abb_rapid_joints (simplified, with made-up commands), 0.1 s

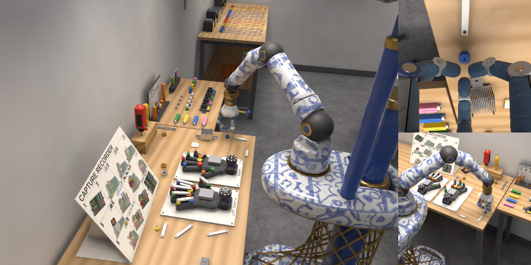R joints 50 53 1 88 -1 40 -102, 404 -394 48, 0 0 -100, 58 81 0, 13, tips 0 -15 132, 12 7 132, -13 7 132. Torso joints 591. Base. Camera 289 1164 1013, 14 -83 -54, -98 -18 3
MoveAbsJ [49.6,52.8,1.1,87.8,-1.2,39.6,-102.4], v10, fine, tool0;
g_MoveTo 13.0;
Set_thumb [0.0,-14.6,132.2];
Set_index [12.2,7.0,132.4];
Set_middle [-12.9,7.0,132.2];
Set_torso [590.9];
Set_base [0.0,0.0,0.0];

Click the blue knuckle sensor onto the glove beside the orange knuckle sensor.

MoveAbsJ [49.6,53.5,1.1,87.6,-1.2,39.1,-102.4], v30, fine, tool0;
g_MoveTo 12.8;
Set_thumb [0.0,-14.3,132.1];
Set_index [12.1,6.9,132.1];
Set_middle [-12.2,6.9,132.2];
Set_base [0.1,0.0,0.0];
